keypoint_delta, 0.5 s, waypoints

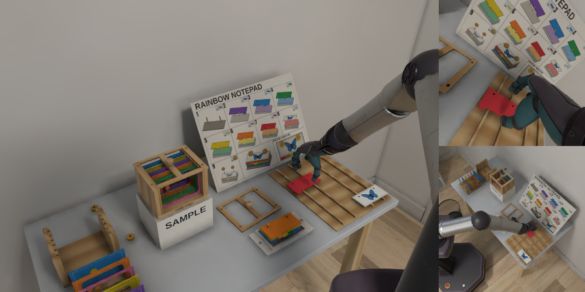R 270 751 923, 0 100 0, -56 0 83, 60, tips 15 9 124, 24 84 126, 6 84 125, -10 40 66, -21 39 59. Base. Camera 811, -1 57 82, 100 1 0

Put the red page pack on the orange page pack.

R500536499498500505503500497t500500500i500500500m500500500r500500500l500500500
